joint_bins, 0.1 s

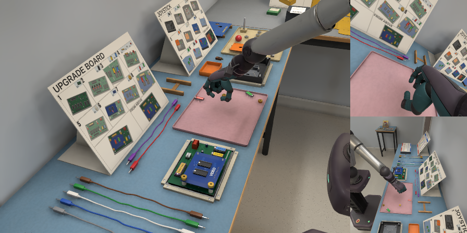R joints -2 19 -21 110 23 17 -18, 541 -119 60, -1 1 -100, 96 -29 -1, 13, tips 17 27 106, 18 67 108, 6 44 74, -10 40 66, -21 39 60. Torso joints 596. Base. Camera 276 859 693, 33 -75 -57, -92 -39 -3

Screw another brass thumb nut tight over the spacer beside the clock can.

148 134 138 121 143 136 97 35 128 128 128 128 128 128 128 128 128 128 128 128 128 128 128 128 128 128 128
